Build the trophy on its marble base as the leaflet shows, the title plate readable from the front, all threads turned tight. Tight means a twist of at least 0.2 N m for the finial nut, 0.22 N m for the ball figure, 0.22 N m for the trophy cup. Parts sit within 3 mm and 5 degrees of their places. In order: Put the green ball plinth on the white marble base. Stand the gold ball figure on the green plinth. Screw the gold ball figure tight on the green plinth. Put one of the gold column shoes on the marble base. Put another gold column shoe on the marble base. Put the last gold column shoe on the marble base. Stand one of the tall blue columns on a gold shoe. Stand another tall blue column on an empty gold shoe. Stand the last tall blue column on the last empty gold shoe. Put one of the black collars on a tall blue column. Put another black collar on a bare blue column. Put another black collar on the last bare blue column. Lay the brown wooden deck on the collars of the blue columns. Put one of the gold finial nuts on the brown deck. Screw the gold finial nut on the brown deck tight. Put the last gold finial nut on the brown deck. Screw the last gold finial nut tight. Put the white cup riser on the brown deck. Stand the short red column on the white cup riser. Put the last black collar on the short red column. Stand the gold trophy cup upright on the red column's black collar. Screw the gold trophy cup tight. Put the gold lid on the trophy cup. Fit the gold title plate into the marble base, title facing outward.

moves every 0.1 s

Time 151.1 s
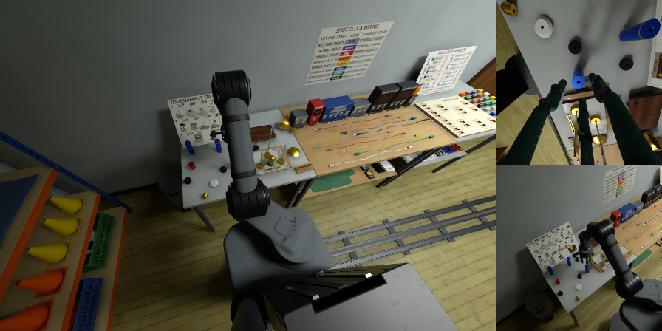C556 R481679387500600500430500571054e488562348 E483556

R501527499
R501522500e497516507
R500515500
R499509499
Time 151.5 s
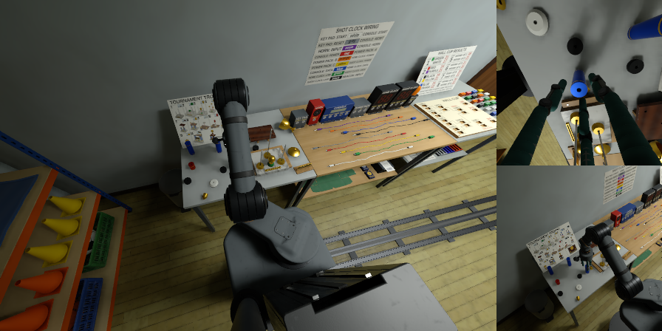C556 R481689387500600500430500571054e487568352 E483556

R500504500
hold
hold
R500500500500500500475
